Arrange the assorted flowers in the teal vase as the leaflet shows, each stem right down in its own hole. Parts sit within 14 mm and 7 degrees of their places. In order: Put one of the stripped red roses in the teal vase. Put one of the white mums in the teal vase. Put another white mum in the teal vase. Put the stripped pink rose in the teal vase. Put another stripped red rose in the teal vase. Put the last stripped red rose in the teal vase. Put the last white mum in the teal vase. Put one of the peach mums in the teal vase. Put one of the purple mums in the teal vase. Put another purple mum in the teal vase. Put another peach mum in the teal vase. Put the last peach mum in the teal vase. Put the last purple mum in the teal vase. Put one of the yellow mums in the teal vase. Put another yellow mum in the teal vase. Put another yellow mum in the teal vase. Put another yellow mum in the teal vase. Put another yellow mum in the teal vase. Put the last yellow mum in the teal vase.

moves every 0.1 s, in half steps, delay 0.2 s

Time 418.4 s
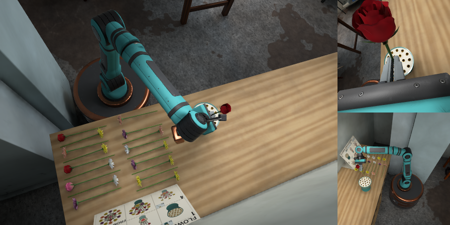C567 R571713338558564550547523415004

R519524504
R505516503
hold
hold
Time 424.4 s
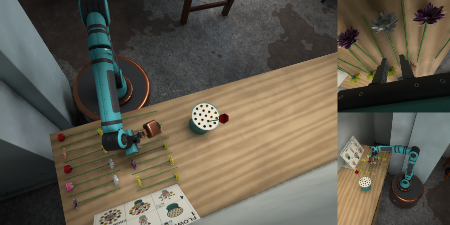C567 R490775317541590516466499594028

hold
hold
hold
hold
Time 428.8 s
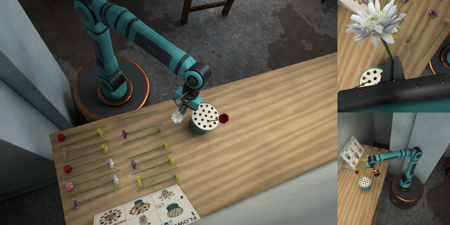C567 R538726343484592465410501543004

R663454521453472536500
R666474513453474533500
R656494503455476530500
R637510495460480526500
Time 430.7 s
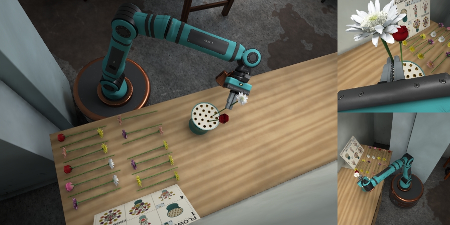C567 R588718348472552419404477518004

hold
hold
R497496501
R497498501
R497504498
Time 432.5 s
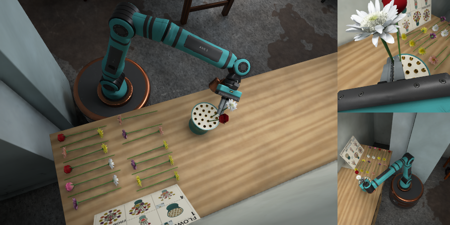C567 R584735348472552419404477519004

R497500501500500500524
hold
hold
hold
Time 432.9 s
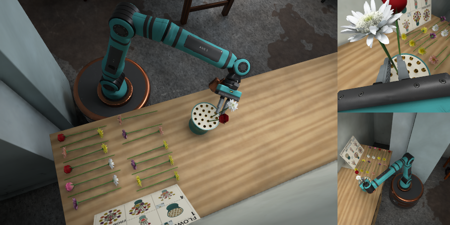C567 R584735348472552419405477519016

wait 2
R504490522
R505484542
R480472554498508489500
R441464547495520475500
R396460520491532457500
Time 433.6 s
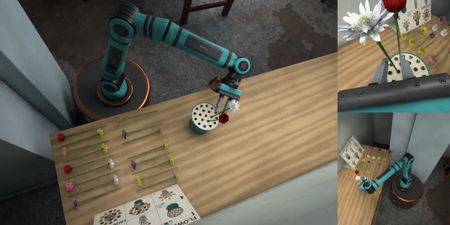C567 R584735350472552419404477519028

R362460492489544446500
R343464467486550439500
R336470452486554437500
R336478445483556437500
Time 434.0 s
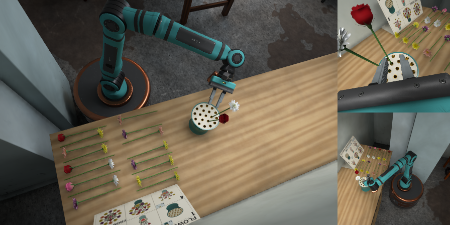C567 R571729355470554421406497534028

R338486439482558439500
R346496435479560439500
R353506432478562441500
R363518432475562444500
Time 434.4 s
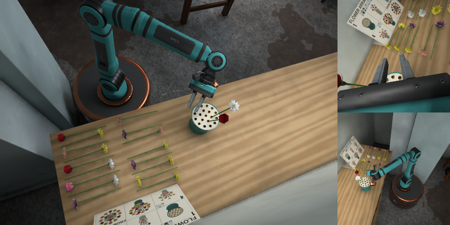C567 R545725346466558426426532559028

R371526430473564447500
R382532428472566449500
R388538427472566449500
R396542425471566451500
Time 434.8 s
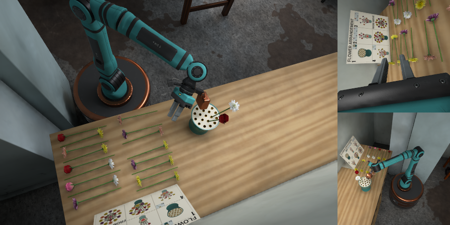C567 R525727336461561431460557572028

R399544428473568452500
R404548428471568453500
R406548428473570455500
R411550429472570456500
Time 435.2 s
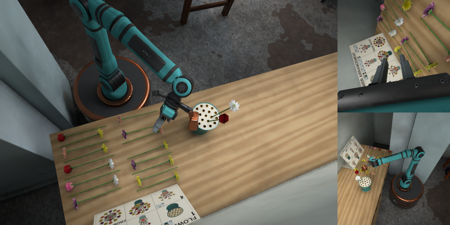C567 R505735323453563438513574566028

R414550428472570456500
R416548428472570456500
R418548429472570456500
R421548428472572459500
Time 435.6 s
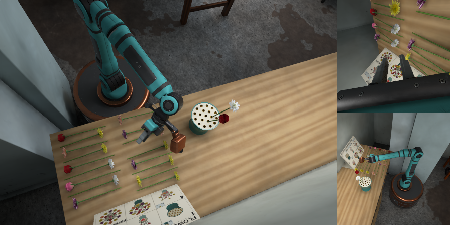C567 R490743311447568448554573541028

R421548428471572461500
R424548428473574462500
R425546429472574463500
R428546428472574463500
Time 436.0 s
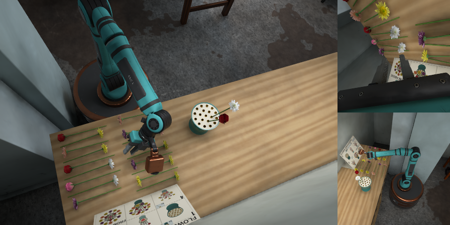C567 R477751299446574459580560502028

R431546428472574463500
R434546427473574465500
R435546428472576466500
R437546430474576467500
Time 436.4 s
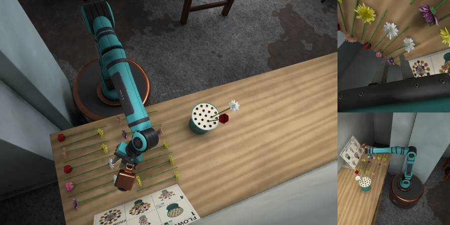C567 R465759287448580470582539459028

R437546432476576469500
R443546439476570471500
R448546445478560475500
R457546460485544483500
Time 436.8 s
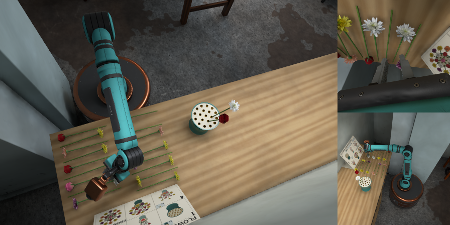C567 R454767276453586480561515422028

R467542474491526489500
R480530486
hold
R497502501499502502500
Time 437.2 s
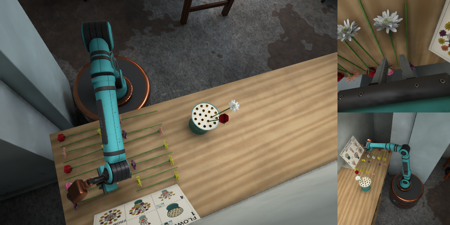C567 R446775268459590485537501407028

hold
hold
R501496503500500500500
R497504501
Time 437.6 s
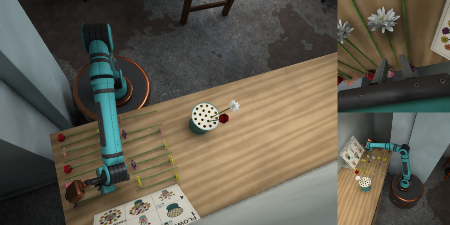C567 R445777267459590485535500406028

R491518499
R482536497
R476550496
R475554495
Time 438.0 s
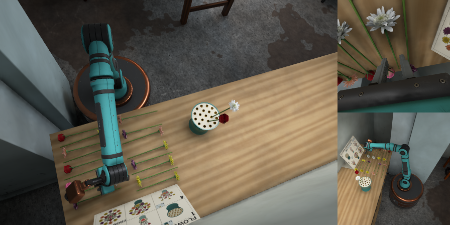C567 R445778267459590485535500406028

R477550494
R483538496
R490524498
hold
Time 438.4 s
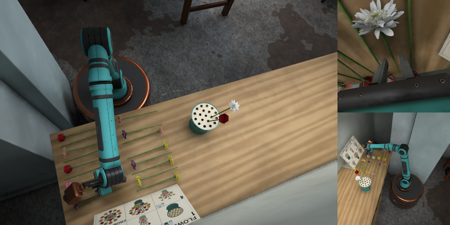C567 R440788265459590485535500406028

R497504501
hold
R501498503
hold
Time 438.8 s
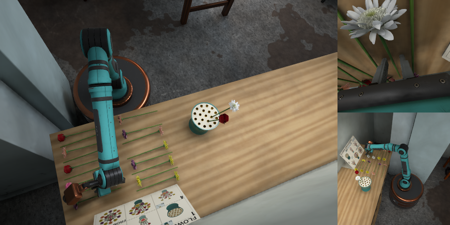C567 R439790265459590485535500406028

R501496503
hold
hold
hold
R502496504
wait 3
R502498501500500500478
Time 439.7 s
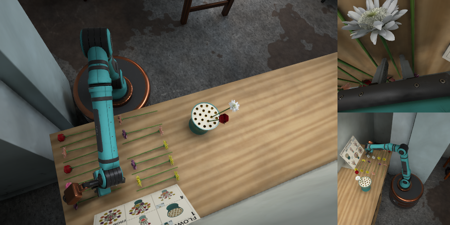C567 R439790265459590485535500406028

hold
hold
hold
hold
hold
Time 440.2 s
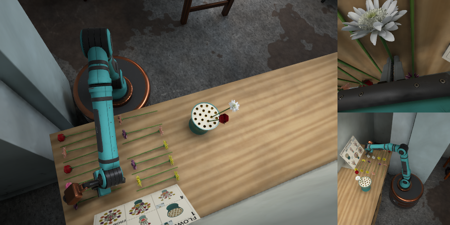C567 R440790265459590485535500406004

R501472503
R504444505
R522420518503500492500
R548410533509498484500
R582408554517494475500
R609408571524492465500
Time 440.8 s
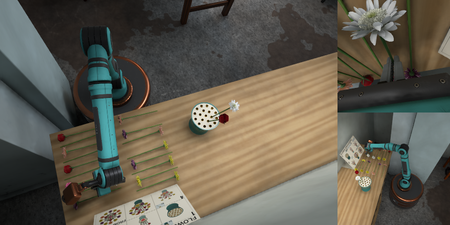C567 R440784266460590485535500406004

R630410583527490458500
R641412588529490454500
R649414591531490451500
R650414592533488452500
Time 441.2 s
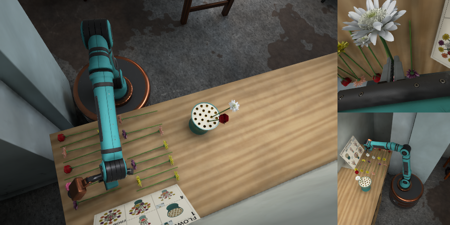C567 R456769275476597494539504408004

R652414593534488451500
R651414595534488451500
R651412595534488448500
R649410594534486448500
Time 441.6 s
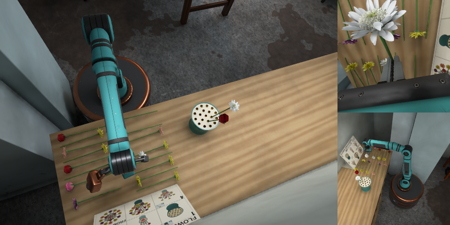C567 R480756290501599510546509412004

R649410594535486449500
R649408594535486449500
R648408595535486449500
R646406594535486449500
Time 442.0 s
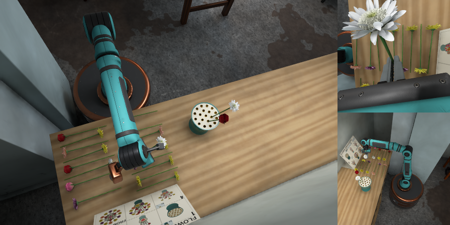C567 R504742304527592529555510417004

R646406594537486450500
R646408594537486450500
R646414594537486450500
R645420593535486449500
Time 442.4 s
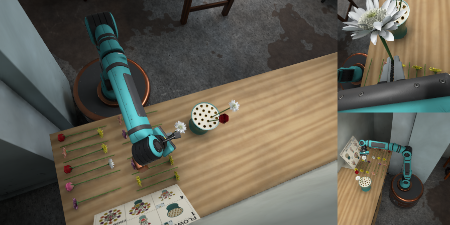C567 R528727319546574548564509424004

R637442587533486452500
R622468577530488457500
R591500558522492469500
R559522538
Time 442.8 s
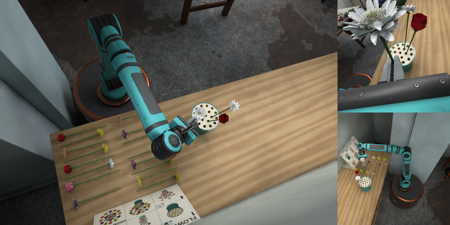C567 R552715334558549565572504431004

R528522522507500490500
R510514510
hold
hold
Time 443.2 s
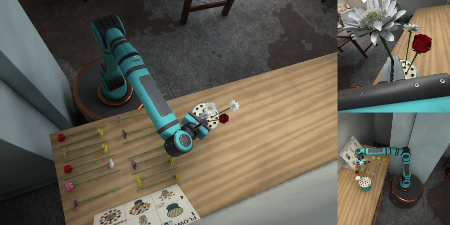C567 R564716341561535571575501434004

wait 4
R497498501
hold
hold
hold
R498504503
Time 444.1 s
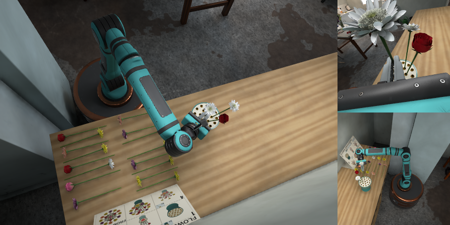C567 R565717342562534571575500434004

R498510503
R501520506
R503532507
R505548511
R508558513
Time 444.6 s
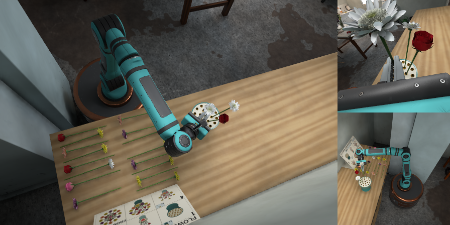C567 R565719342562534571575500434004

R507562515
R508560513
R505548511499500502500
R503532507
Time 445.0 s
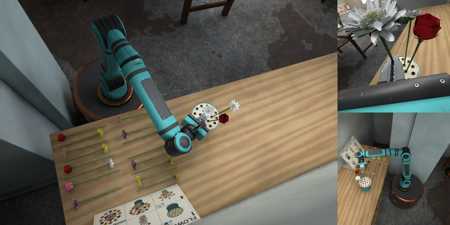C567 R566727344562533571575500434004

hold
R499506502
R499500502
hold
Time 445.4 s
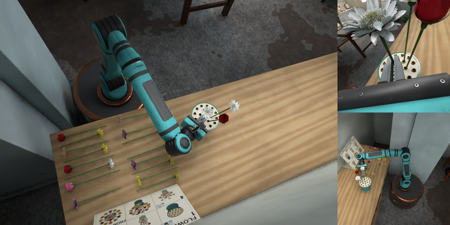C567 R567734345562534571575501434004

hold
R499498502500500500524
hold
hold
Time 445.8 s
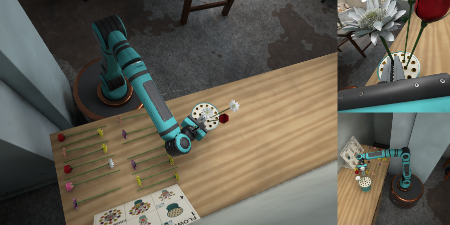C567 R567735345562534571575501434004

hold
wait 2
R481496482
R461496461498498499500
R429502441490490493500
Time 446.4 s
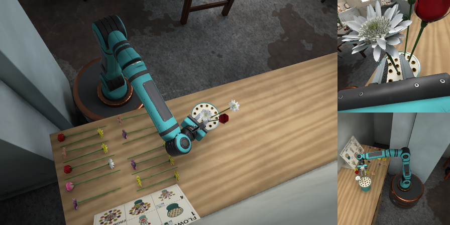C567 R567735345562534571575501434028

R401510432479478485500
R376522429463464477500
R361530430453454470500
R353536435445448467500
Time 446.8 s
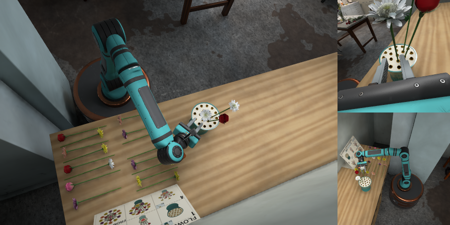C567 R555736335559536572579493440028

R350540435443446466500
R351540438443444466500
R352542436443444466500
R352542436443442466500
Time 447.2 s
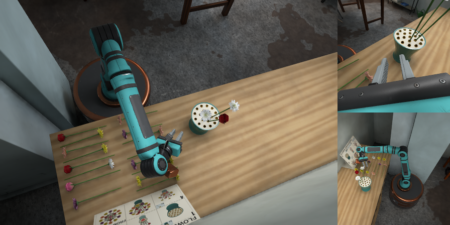C567 R532742324546549574588463470028

R350540435443442466500
R351540434443442466500
R351540434443440466500
R354538433445440467500
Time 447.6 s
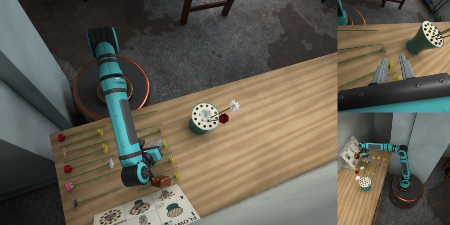C567 R508749313535564569581442512028

R355538431444440469500
R354538430444440469500
R355536429444438469500
R355536429446438470500
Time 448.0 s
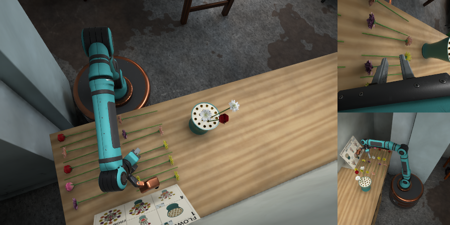C567 R484756302528577557558439554028

R358536428444438471500
R358536428444438471500
R359534429444438471500
R362534429446438472500
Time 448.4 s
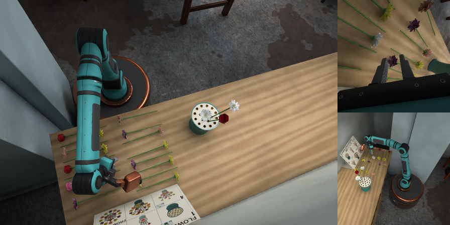C567 R461762290527587541523453585028

R368536431446438472500
R381538437451444476500
R400540448456452479500
R435542464469466486500
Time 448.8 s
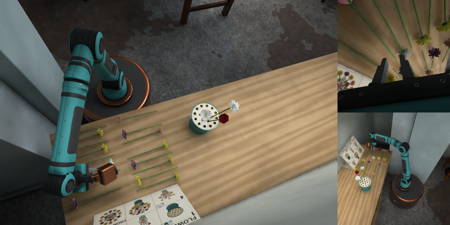C567 R439768278531592524485480597028

R466542482478478492500
R490530493
R497516501
hold
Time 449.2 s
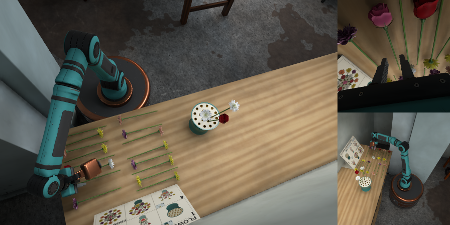C567 R428775272536592514466499594028

hold
R501498503
hold
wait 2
R503496502
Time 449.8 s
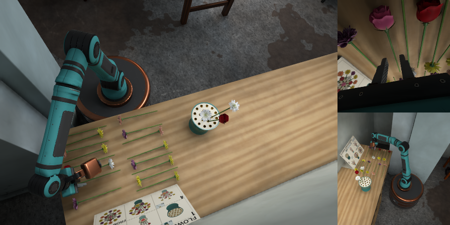C567 R428777272535593513465500594028

hold
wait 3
R516510509
R531524514
R542542520
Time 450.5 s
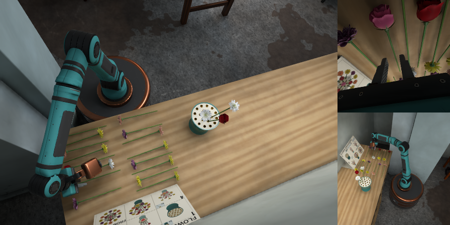C567 R428777272535593513465500594028

R547554520
R539554517
R528548512
R518534510
